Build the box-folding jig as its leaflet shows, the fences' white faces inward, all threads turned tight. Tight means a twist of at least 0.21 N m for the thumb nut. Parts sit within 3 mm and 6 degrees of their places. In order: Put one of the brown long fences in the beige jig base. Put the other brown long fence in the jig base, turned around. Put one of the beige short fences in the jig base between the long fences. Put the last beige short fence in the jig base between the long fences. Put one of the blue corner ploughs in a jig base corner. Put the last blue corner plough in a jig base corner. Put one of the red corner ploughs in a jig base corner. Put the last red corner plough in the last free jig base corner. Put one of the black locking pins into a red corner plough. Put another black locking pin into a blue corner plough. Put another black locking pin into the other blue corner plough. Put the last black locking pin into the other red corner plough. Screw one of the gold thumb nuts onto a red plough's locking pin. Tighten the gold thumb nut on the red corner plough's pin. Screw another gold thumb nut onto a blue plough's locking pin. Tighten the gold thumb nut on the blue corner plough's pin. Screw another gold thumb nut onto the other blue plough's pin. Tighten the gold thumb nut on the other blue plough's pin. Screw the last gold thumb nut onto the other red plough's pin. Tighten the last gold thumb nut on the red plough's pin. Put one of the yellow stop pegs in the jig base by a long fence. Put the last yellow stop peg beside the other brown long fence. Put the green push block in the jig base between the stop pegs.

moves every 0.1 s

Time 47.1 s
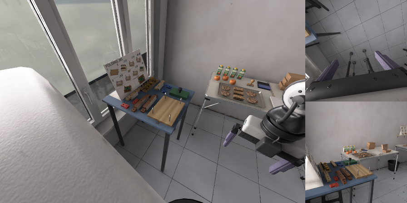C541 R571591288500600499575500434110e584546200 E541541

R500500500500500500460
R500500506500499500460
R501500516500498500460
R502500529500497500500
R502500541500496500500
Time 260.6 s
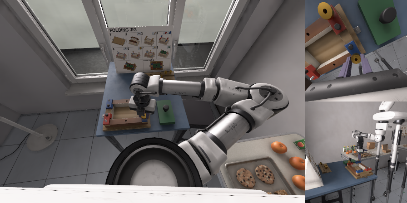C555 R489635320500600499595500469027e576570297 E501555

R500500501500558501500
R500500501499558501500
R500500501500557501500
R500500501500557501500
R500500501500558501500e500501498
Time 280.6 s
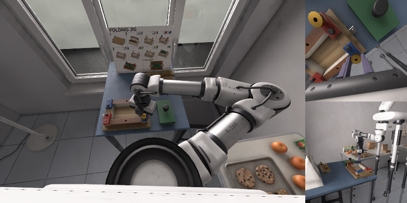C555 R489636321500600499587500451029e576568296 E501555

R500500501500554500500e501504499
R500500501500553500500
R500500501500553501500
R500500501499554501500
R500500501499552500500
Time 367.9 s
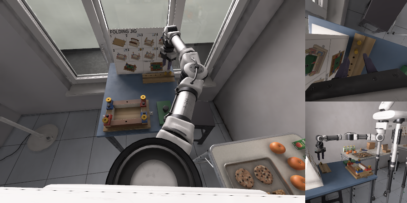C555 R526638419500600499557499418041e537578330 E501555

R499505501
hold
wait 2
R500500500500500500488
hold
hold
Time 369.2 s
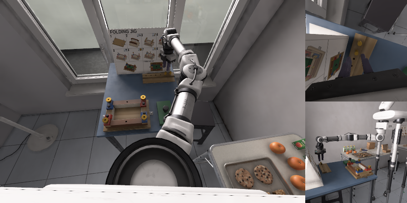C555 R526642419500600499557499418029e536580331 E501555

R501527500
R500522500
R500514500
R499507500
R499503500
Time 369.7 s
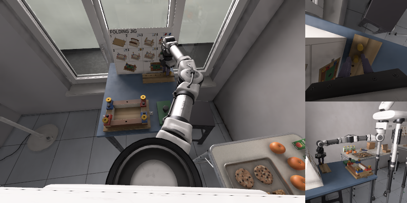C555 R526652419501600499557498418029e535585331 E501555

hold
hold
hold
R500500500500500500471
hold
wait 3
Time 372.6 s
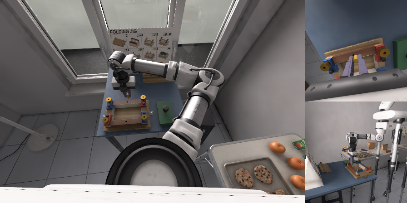C555 R464636353502600500600498506014e549578324 E501555

R489510489500495501500
R496508497
R499505499
hold
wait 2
R500500501
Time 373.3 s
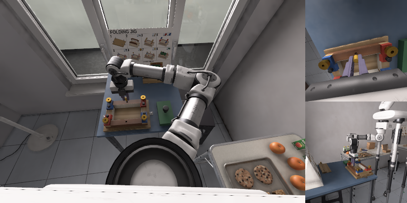C555 R462639351501600500600499508014e548582324 E501555

R500501501
R500502501
R500503500
R500503500
R500503500
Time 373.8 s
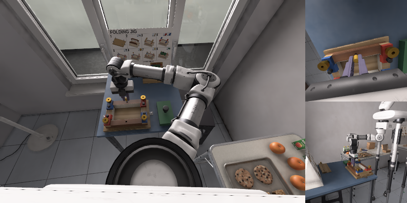C555 R462640351501600500600499508014e548582324 E501555

R500503500
hold
R500501500
R500502500
R500503500
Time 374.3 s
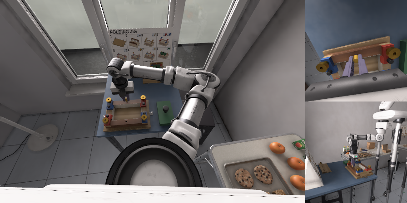C555 R462642351502600500600498508014e548583324 E501555

R500503500
R500504500
R500505500
R500505500
R500504500
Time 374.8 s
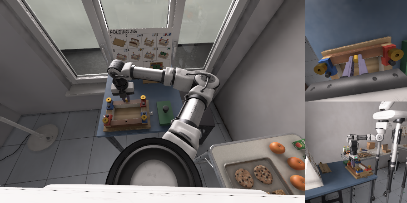C555 R462644351501600500600499508014e548584324 E501555

R500504500
R500503500
R500502500
hold
hold
R500500500500500500513
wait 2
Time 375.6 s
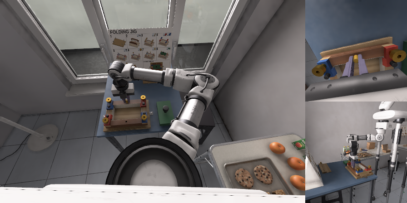C555 R462645351501600500600499508014e548584324 E501555

hold
hold
hold
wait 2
R502488502
R505476505500501500503
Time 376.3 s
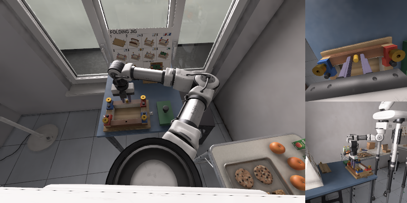C555 R463643351501600500600499508027e548583324 E501555

R517475517500504500500
R531481530500507500500
R541490539499508500500
R544497544500509500500e515500489
R545500545500510500500e510503492
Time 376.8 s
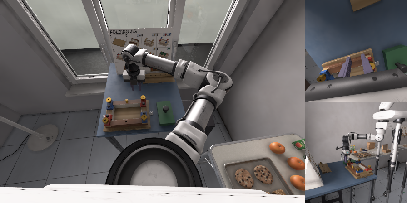C555 R480634368501600499600499496030e555579319 E501555

R545500545500510499500
R546500545500509499500
R546501545501509500500
R546500545501510500500
R545500545501510500500
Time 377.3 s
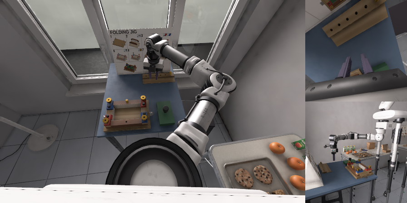C555 R505635391501600498597499478030e556579318 E501555

R545500546501509499500
R545500546501509499500
R543500544501509500500
R540501541501509500500
R532505532500507499500
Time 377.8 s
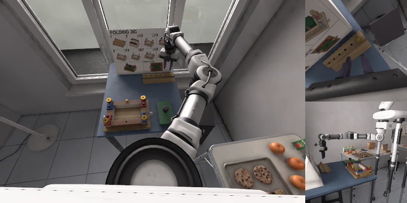C555 R529635414500600498592499461030e544577327 E501555

R521508522500504499500
R510509512501502499500
R503508505
R500505501
hold
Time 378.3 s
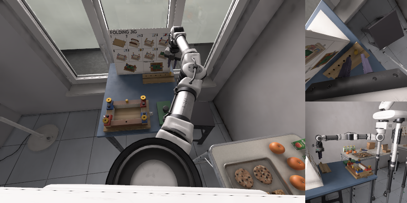C555 R535639420501600498590499457030e536578331 E501555

hold
hold
R500512500
R500524500
R500529500
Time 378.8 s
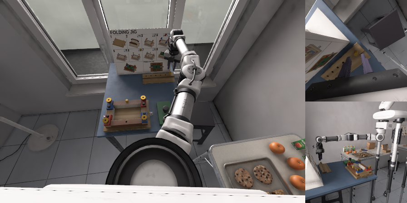C555 R535644420501600498590498457030e535581331 E501555

R500526500
R499519500
R499511500
R500505500
hold
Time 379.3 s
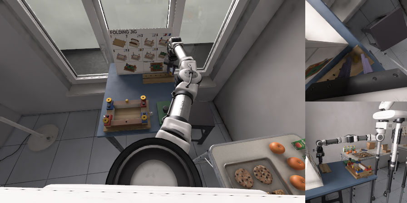C555 R535653420501600498590498457030e534585331 E501555

hold
hold
R500500500500500500470
hold
hold
hold
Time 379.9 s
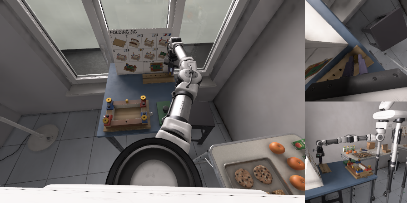C555 R535653420501600498590498457014e534585331 E501555

hold
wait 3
R500487500
R500472500
R499457498
R496450494500499500500
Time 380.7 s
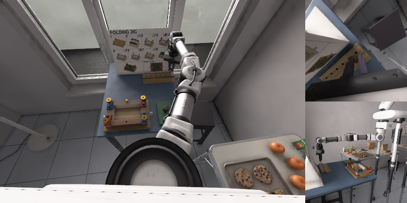C555 R535642420501600499590498457014e537580330 E501555

R488457482500497500500
R480469469499496500500e536491480
R473482459499494500500e537498477
R467493452499493501500
R464499447499492501500
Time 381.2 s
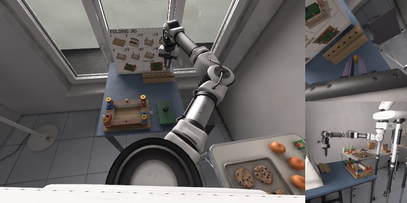C555 R523626403502600499594498466014e555573319 E501555

R464500446499492501500
R464501446499492501500
R463501447499493501500
R463501447499493500500
R463501446499492500500
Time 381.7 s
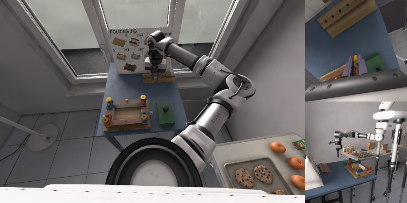C555 R503626374502600500598498479014e565574310 E501555

R463501446499492501500
R464501447499492501500e502505499
R464501447499492500500e497505504
R463501447499492500500
R463501447499492501500
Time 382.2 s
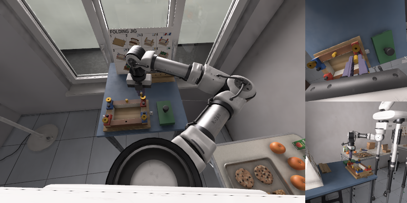C555 R484626346502600500600498494014e565575310 E501555

R463501447499492501500
R465506449499493500500
R467513452499493500500
R475520464499495501500
R486525480499497501500
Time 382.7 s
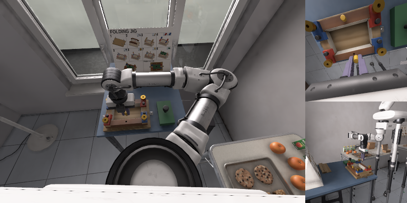C555 R466631321502600500600498507014e555576319 E501555

R494522492
R497514498e498512501
R499507500
R500503500
hold
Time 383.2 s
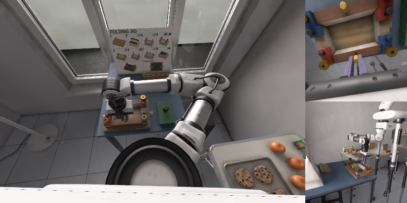C555 R464639319502600500600498508014e554581320 E501555

hold
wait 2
R500501500
R500502500
R500503500
R500503501
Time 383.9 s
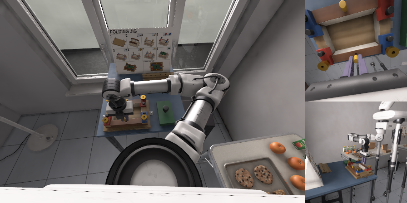C555 R464640319502600500600498508014e554581320 E501555

R500503501
R500502500
R500502500
R500502500
R500502500
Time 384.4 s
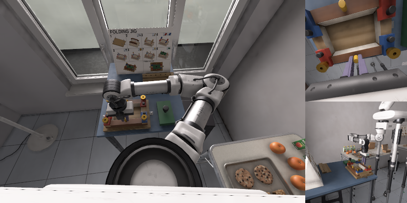C555 R465641319502600500600498508014e554582320 E501555

R500502500
R500503500
R500504500
R500505500
R500505500
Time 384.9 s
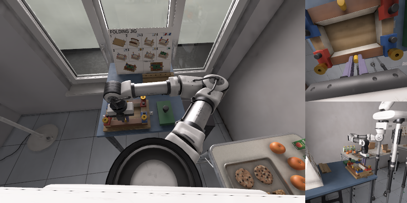C555 R465643319502600500600498508014e554583320 E501555

R500504500
R500504500
R500503500
R500502500
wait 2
R500501500500500500513
hold
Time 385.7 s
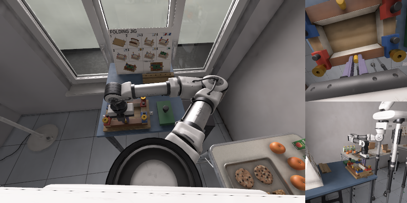C555 R464645319502600500600498508014e554583320 E501555

hold
hold
R500500500
hold
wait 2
R500488500500500500525
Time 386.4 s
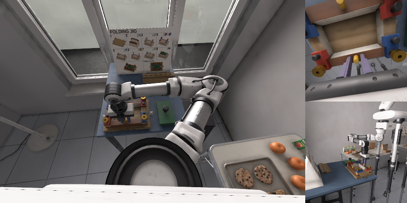C555 R465645319502600500600498508027e554583320 E501555

R501476500
R506464501500502500500
R514459504500506500500
R531470511500512500500e529488476
R547486517500519500500e541498461
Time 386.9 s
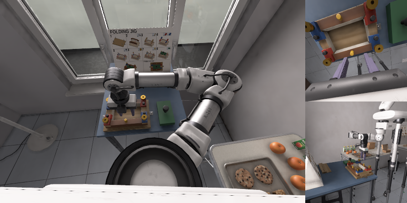C555 R472628321501600500600499499052e561575315 E501555

R555496519500522500500e544502452
R556499519500523500500e540501450
R556500520500523500500e534502450
R556500520500523499500e526501455
R553500518500521499500e519501461
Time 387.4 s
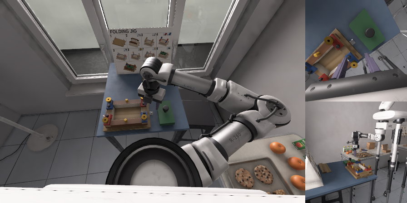C555 R502627331501600499590499457052e580576288 E501555

R548501516500519500500
R536505513500514500500
R523508509500509499500
R511508504500505499500
R504507501
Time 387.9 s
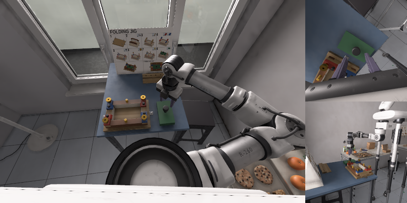C555 R519630337501600499578498437052e585578277 E501555

hold
hold
R499500500
hold
R500501500
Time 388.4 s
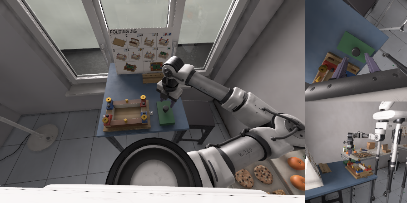C555 R519630337501600499578498437052e585578277 E501555

R500508500
R499517500
R499523499
R500525499
R500521500
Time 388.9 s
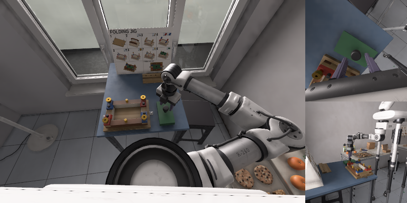C555 R519640336501600499578498437052e585582276 E501555

R500516501
R500511500
R500507500
hold
hold
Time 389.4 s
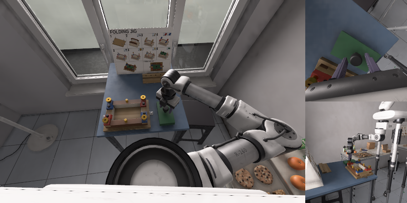C555 R519645337501600499578498437052e585585276 E501555

hold
R500500500500500500467
hold
hold
hold
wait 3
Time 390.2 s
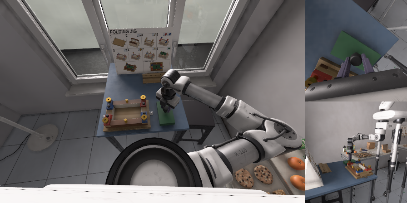C555 R519645336501600499578498437033e585585276 E501555

hold
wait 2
R500488500e501499499
R500475500
R500461499
R497450499500498500500
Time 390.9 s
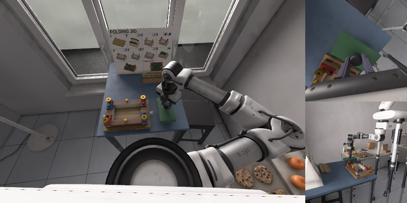C555 R519633336501600499578498437033e585581276 E501555

R485450499500488500500
R470458499500476500500
R457475498500466500500
R449491498500460500500
R446498498500457500500
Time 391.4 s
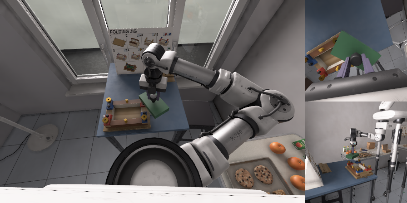C555 R498618336501600499599499489033e578571292 E501555

R446499497500457500500
R446499497500457500500
R447500498500458501500
R449505498500460501500e462508538
R454510498500464500500
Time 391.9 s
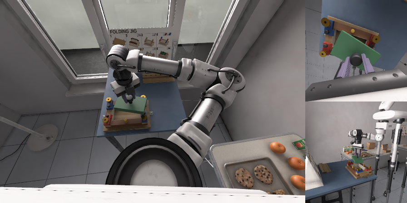C555 R470619335502600499578499563033e559572316 E501555

R469516498500475500500
R484519499501487501500
R495515500
R499509500500499500500
hold
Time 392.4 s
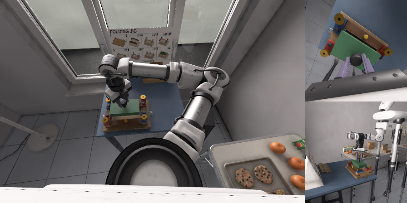C555 R463627335501600500564499577033e551576322 E501555

hold
R501499500
hold
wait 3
R500500500
R500502500
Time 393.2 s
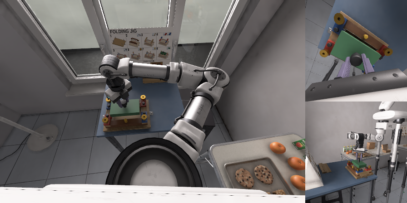C555 R463627335501600500565499576033e551576322 E501555

R500503500
R500504500
R500504500
R500504500
R500504500
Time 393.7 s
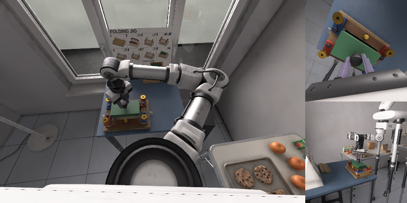C555 R463630335502600500565499576033e551578322 E501555

R500505500
R500505500
R500504500
R500504500
R500504500
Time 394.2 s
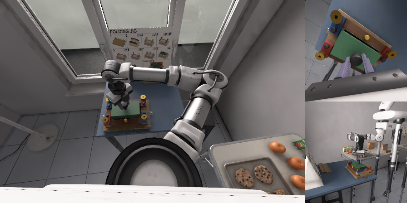C555 R463633335502600500565499576033e551579322 E501555

R500504500
R500504500
R500504500
R500505499
R500505499
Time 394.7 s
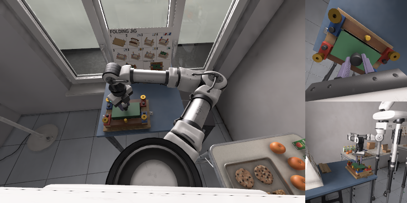C555 R463636335502600500565499576033e552580322 E501555

R500504500
R500504500
R500504500
R500504500
R500504500
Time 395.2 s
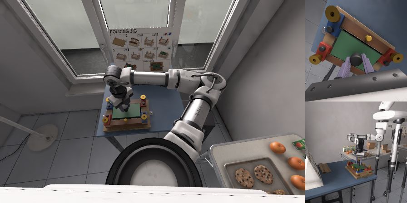C555 R463639335502600500565499576033e552582322 E501555

R500504500
R500504500
R500503500
hold
hold
R500501500500500500513
